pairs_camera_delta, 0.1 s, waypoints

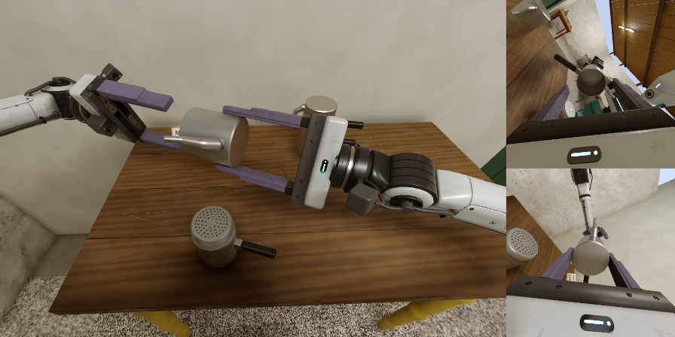R -39 -46 354, -94 -25 24, 17 -94 -30, 81. L -131 -71 380, 94 25 -23, -9 -47 -88, 108. Base. Camera 468, 0 -69 -73

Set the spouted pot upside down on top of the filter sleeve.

R: position x=+2 y=-1 z=-11 rotation rx=-5.0 ry=+2.9 rz=-2.7 grip=-10 | L: position x=-27 y=-7 z=+6 rotation rx=+0.0 ry=+0.2 rz=-0.1 | base forward=+0 left=+0 turn_left=+0.0
